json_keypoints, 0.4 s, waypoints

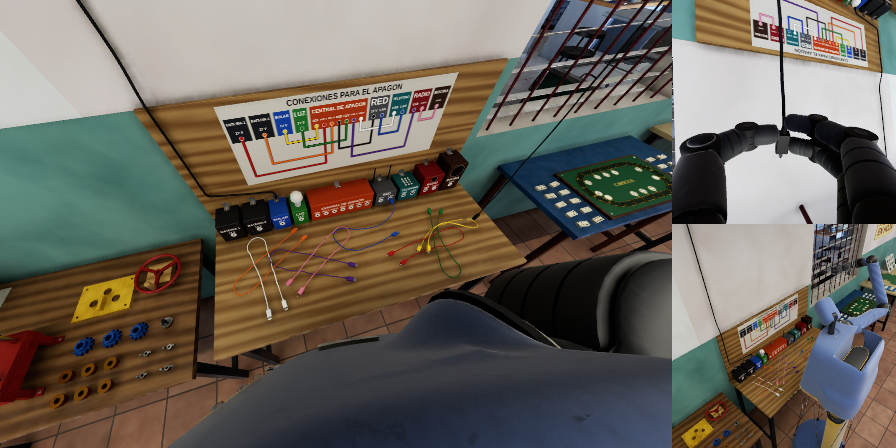R 464 -784 889, 88 34 -34, -32 94 13, 7, tips 0 -17 158, 15 10 161, -15 15 160. Base. Head -20 54. Camera 120 -37 884, 55 -20 -81, -34 -94 -1
{"arm": {"points": [359.0, -824.9, 929.6, 468.4, -796.5, 887.3, 459.8, -771.2, 890.6], "thumb": [0.0, -17.0, 158.0], "index": [15.2, 9.6, 160.8], "middle": [-15.2, 15.4, 160.4]}, "base": [0.0, 0.0, 0.000], "head": [-0.349, 0.944]}

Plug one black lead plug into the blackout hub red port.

{"arm": {"points": [359.0, -832.4, 903.3, 467.4, -801.7, 860.8, 461.3, -782.8, 863.8], "thumb": [0.0, -9.7, 154.6], "index": [15.2, 2.4, 157.0], "middle": [-15.2, 8.2, 157.0]}, "base": [-0.1, 0.0, -0.001]}
